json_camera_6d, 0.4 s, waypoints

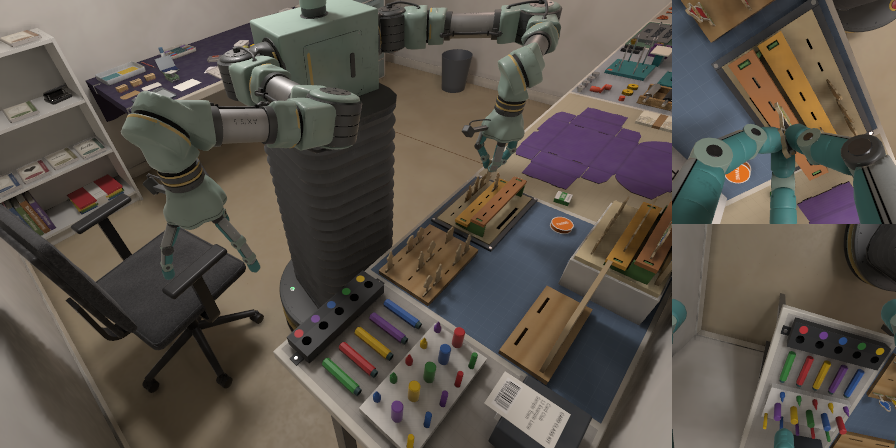R -207 45 670, 9 72 69, 84 -42 34, 142, tips 0 -82 147, 71 41 147, -71 41 147. L 384 -145 959, 4 70 71, -71 -48 52, 0, tips 0 9 146, 5 -4 145, -6 -4 145. Base. Camera 781, -9 -72 -68
{"right": {"position": [-0.207, 0.045, 0.670], "rotation": [-0.529, -0.550, 0.646, 0.844, -0.418, 0.335], "gripper": 0.142, "thumb": [0.000, -0.082, 0.147], "index": [0.071, 0.041, 0.147], "middle": [-0.071, 0.041, 0.147]}, "left": {"position": [0.384, -0.145, 0.959], "rotation": [-0.705, 0.526, -0.475, -0.707, -0.481, 0.518], "gripper": 0.000, "thumb": [0.000, 0.009, 0.146], "index": [0.005, -0.004, 0.145], "middle": [-0.006, -0.004, 0.145]}, "base": [0.000, 0.000, 0.000]}

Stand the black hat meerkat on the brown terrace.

{"right": {"position": [-0.207, 0.044, 0.670], "rotation": [-0.529, -0.549, 0.647, 0.844, -0.418, 0.336], "gripper": 0.142, "thumb": [0.000, -0.082, 0.147], "index": [0.071, 0.041, 0.147], "middle": [-0.071, 0.041, 0.147]}, "left": {"position": [0.467, -0.153, 1.016], "rotation": [-0.705, 0.530, -0.472, -0.708, -0.479, 0.519], "gripper": 0.002, "thumb": [0.000, -0.005, 0.138], "index": [-0.010, 0.006, 0.133], "middle": [0.009, 0.005, 0.134]}, "base": [0.000, 0.000, 0.000]}
